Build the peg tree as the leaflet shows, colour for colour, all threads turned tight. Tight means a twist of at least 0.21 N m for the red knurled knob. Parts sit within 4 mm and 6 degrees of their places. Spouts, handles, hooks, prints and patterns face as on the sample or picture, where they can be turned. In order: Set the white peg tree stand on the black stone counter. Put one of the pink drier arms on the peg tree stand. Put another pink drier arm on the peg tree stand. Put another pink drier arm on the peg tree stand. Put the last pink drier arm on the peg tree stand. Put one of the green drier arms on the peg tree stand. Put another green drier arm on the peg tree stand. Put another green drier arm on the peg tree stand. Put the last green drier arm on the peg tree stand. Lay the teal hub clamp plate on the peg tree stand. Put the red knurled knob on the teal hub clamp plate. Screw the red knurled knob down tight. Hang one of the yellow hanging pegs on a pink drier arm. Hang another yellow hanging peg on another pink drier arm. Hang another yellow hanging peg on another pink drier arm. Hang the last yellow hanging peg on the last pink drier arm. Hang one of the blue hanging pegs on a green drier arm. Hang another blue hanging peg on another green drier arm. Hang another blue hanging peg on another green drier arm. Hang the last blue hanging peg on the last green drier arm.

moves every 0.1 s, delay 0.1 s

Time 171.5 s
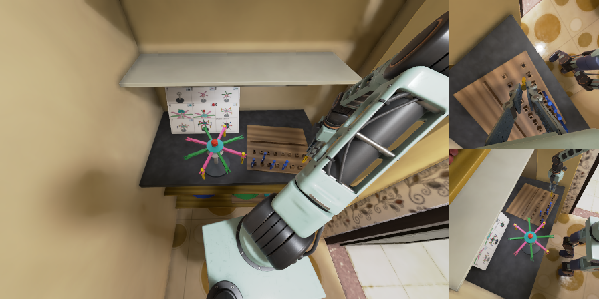C553 R604652365500600502465501406012e573525305

R455472505
R447475506
R444478507
R443479507
R443481507
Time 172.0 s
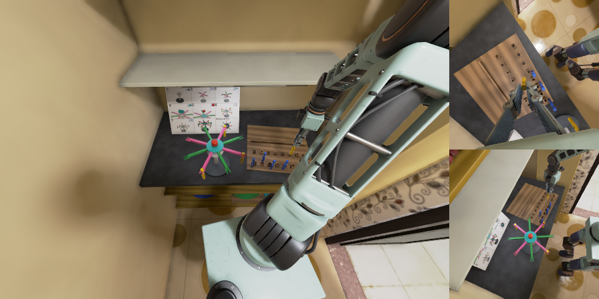C553 R580637367500600501465501406012e557514301

R442482507500500501500
R441483507
R441484507
R441485507
R442486507
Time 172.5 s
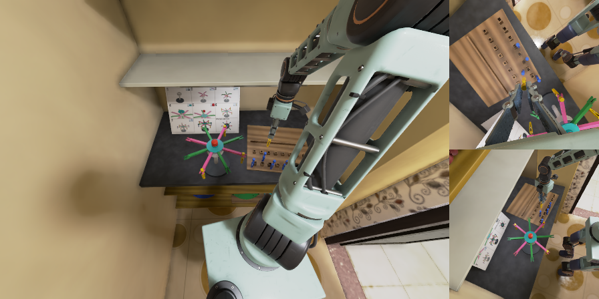C553 R548627370500600501465501406012e543508297

R442487507
R441488507
R441489507
R441490507500499500500e490503510
R440491507
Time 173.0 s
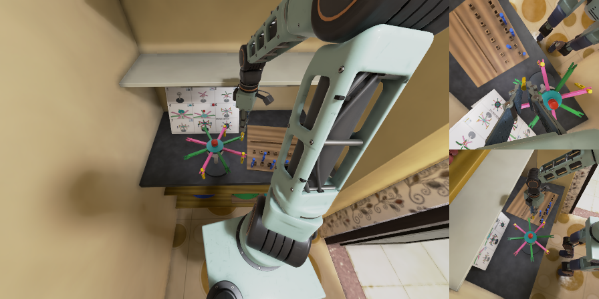C553 R513620374500600501465501406012e533508300

R440492507
R439494507
R439495507
R439497507
R439500507
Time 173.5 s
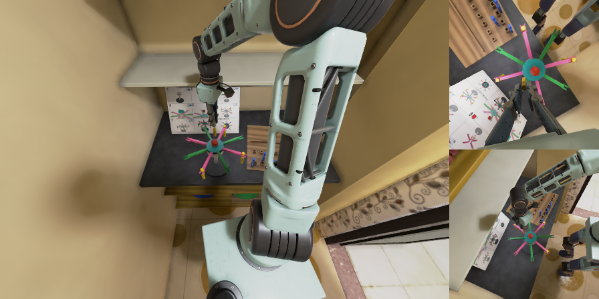C553 R479616377500600500466500406012e523513311

R441504507501499501500
R443509507
R452518505
R464527504
R481536502
